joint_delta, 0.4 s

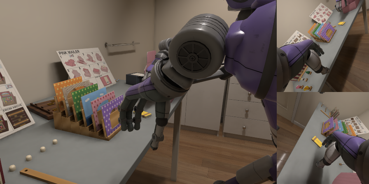R joints 113 67 -88 118 97 -51 -32, 459 -162 907, 12 -3 -99, 23 97 0, 67, tips 15 6 125, 21 89 126, 4 88 125, -12 88 121. L joints 126 127 -94 133 109 -53 -38, 303 387 952, 14 0 -99, -81 58 -12, 58, tips 15 -11 125, 21 -83 125, 4 -83 125, -12 -84 122. Torso joints 377. Base. Camera 172 740 1146, 36 -89 -27, -92 -38 0

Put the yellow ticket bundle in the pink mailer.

R482348465502279537810494t500503500i500498500m500496500r500497500 L500500497500499502499499t500500500i500501500m500500500r500499500 T501 B500500500
